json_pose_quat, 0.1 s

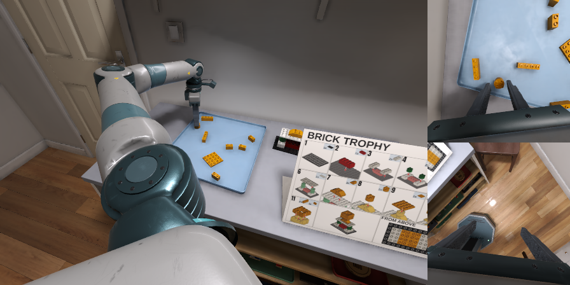R 441 -279 246, 0 0 -100, 0 -100 0, 128. L 305 846 46, 0 0 -100, -34 -94 0, 46. Base. Head 68 41. Camera 85 80 592, 28 70 -66, 93 -38 0
{"right": {"position": [0.441, -0.279, 0.246], "rotation": [0.000, 1.000, 0.000, -0.001], "gripper": 0.128}, "left": {"position": [0.305, 0.846, 0.046], "rotation": [0.001, -0.985, 0.170, 0.000], "gripper": 0.046}, "base": [0.000, 0.000, 0.000], "head": [1.182, 0.717]}

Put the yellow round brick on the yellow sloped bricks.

{"left": {"position": [0.305, 0.845, 0.030]}}
